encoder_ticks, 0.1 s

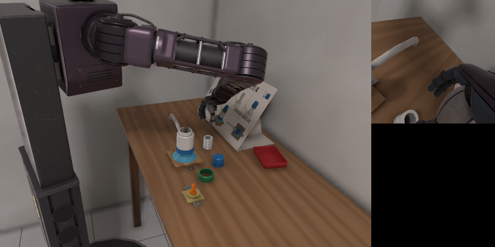R joints 81 36 -115 94 107 -28 -41, 464 -41 132, 0 0 -100, 13 99 0, 46, tips 13 10 104, 20 69 105, 5 69 105, -8 33 54, -18 33 49. Torso joints 782. Base. Camera -197 -795 637, 53 71 -47, 81 -58 3
2974,2459,742,3112,3264,1728,1582,46,13,10,104,20,69,105,5,69,105,-8,33,54,-18,33,49,782,0,0,2048

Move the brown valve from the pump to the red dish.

3056,2511,697,3254,3178,1741,1720,46,13,10,104,20,69,105,5,68,105,-8,33,55,-18,33,49,782,0,0,2048
